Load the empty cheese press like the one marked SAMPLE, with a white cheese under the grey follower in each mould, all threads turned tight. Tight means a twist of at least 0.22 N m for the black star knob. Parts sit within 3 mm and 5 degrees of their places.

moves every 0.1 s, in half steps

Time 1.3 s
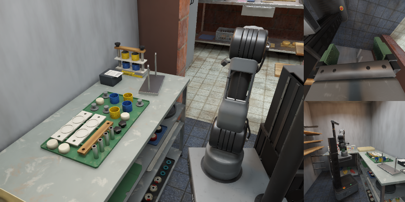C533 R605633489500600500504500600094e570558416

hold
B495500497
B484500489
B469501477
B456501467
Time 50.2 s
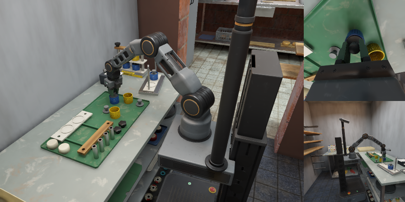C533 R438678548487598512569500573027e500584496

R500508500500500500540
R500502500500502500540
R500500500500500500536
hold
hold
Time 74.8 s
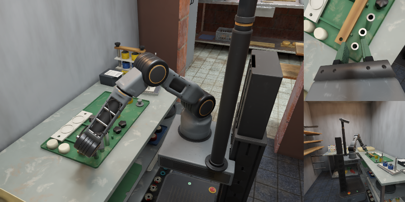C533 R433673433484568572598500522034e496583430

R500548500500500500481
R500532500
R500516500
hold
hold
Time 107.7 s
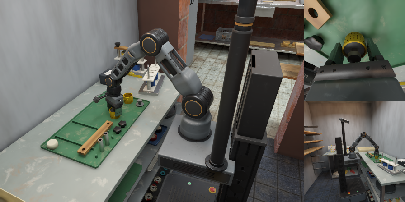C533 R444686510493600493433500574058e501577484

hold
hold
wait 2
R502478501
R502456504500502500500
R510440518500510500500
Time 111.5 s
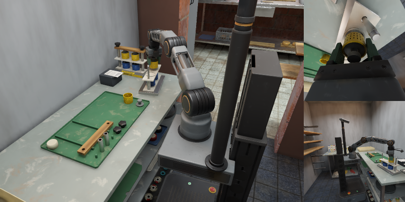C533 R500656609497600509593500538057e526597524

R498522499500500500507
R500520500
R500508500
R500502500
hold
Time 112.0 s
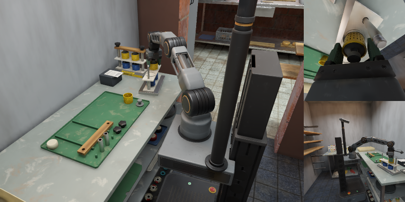C533 R500659609497600509593500538064e526598525

hold
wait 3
R500478500
R498452499
R498434496
R492430490500496500500
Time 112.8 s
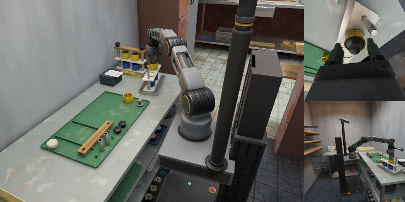C533 R499650609497600509593500538064e526596524

R479448473502490501500
R463470454502484501496
R447490433503480502500
R437504422503474502500
R434512415503472502500
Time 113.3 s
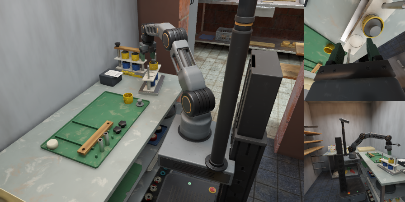C533 R488643595494599511585500552060e524582512

R432516416503472502500
R433518417503472502500
R432518416504472505500
R432518416504472505500
R433518417502474504500
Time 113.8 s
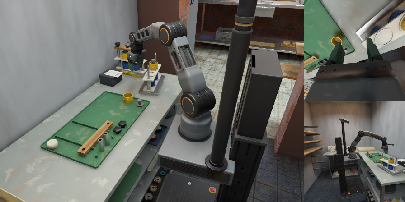C533 R470648572488598513568499573060e520573498

R433520417502472504500
R433520417502472504500
R433518414501472505500
R433518417501472505500
R433518417501472505500
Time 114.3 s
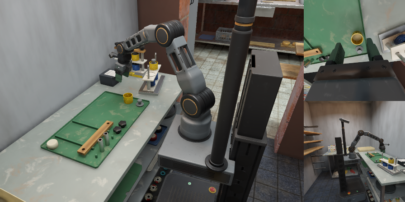C533 R451654548481598511546499589060e516570489

R433518414501472505500
R433518414501474505500
R433520417500474504500
R432520416500472504500
R432518416501472505500
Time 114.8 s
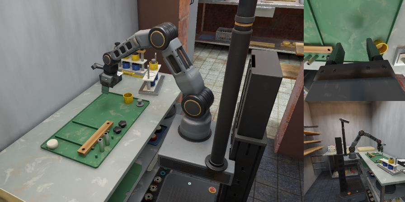C533 R433659525474596506522500598060e509571482

R434516415501472505500
R434518415500472504500
R432518416499472506500
R433520414499472506500
R434520415499472506500
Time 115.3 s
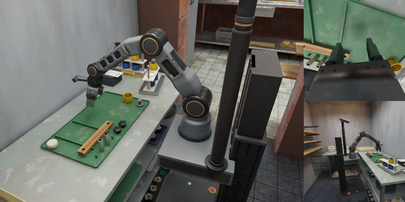C533 R414664501469595499495500600060e499576476

R433518414499472506500
R433518414499472506500
R434518415499472506500
R433518417499472506500
R433518414497474505500
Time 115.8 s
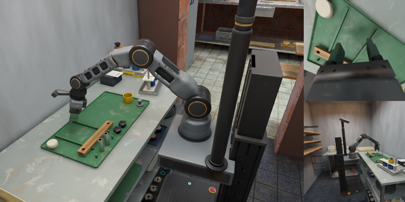C533 R396669477466593489469500595060e488585469

R433518414497474505500
R434518415497472505500
R439520423498474503500
R448524435498478503500
R466528456498486503500
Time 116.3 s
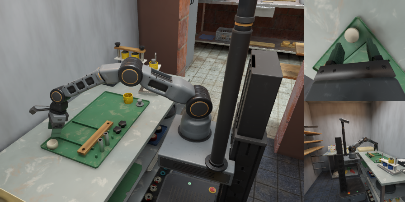C533 R381674457467592480448500586060e476602462

R481532477498492503500
R491522492
hold
R499500502
hold
hold
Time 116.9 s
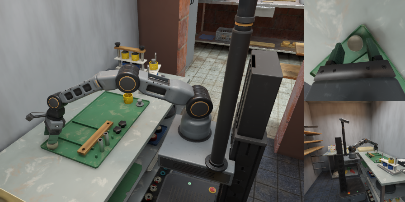C533 R377680452467591477444500583060e474607461

hold
R500514500
R500526500
R500532500
R500528500502500501486
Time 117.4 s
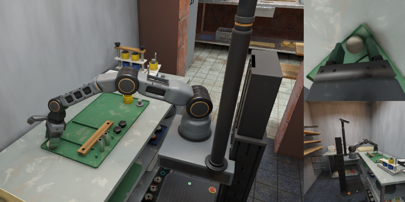C533 R377685452467591477444500583060e473609461

R500520500
R502514501
hold
hold
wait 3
R502480501
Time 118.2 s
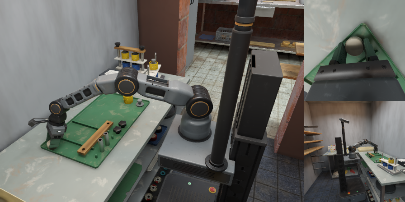C533 R377688452466591478444499583048e472610461

R502460504
R512450512
R522456525
R540468546500502500500
R555482564
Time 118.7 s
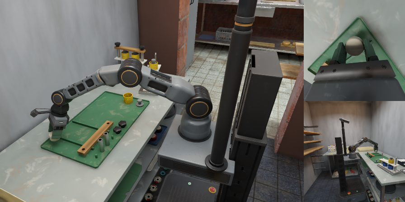C533 R382677458466591478444499583048e477599464

R565490575500502500500
R566492576
R566492576500502500500
R565492577500504500500
R567492578
